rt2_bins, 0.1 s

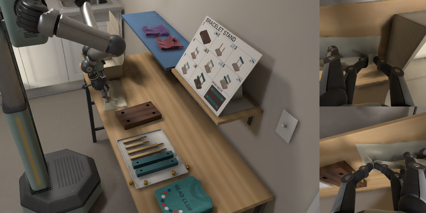R 372 -73 74, 35 0 -94, 13 99 5, 0, tips 0 -8 144, 23 78 145, 0 9 146, -23 77 145. L 412 141 73, 33 13 -93, 14 97 19, 0, tips 0 10 146, 23 -87 142, 0 -8 148, -23 -88 141. Base. Camera 76 -1490 1113, 33 72 -61, 92 -39 3

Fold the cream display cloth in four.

0 127 128 127 128 128 128 255 128 128 128 128 128 128 128 128 128 128 128 128 127 128 128 128 128 128 255 128 128 128 128 128 128 128 128 128 128 128 128 128 128 128
